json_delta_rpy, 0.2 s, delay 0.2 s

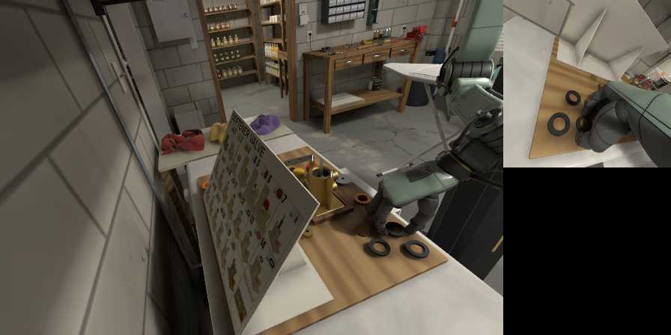R 298 343 32, 2 0 -100, 100 -1 2, 37, tips 20 27 149, 31 83 150, 9 83 151, -14 48 79. Base. Camera 499 752 476, 24 -80 -55, -97 -20 -13

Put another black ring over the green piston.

{"arm": {"grip": 0.18, "thumb": {"thumb_x": 0.4, "thumb_y": 7.4, "thumb_z": -1.1}, "index": {"index_x": 0.9, "index_y": -2.8, "index_z": -0.9}, "middle": {"middle_x": -1.0, "middle_y": -2.5, "middle_z": -1.2}, "ring": {"ring_x": 0.0, "ring_y": 0.0, "ring_z": -4.1}}}
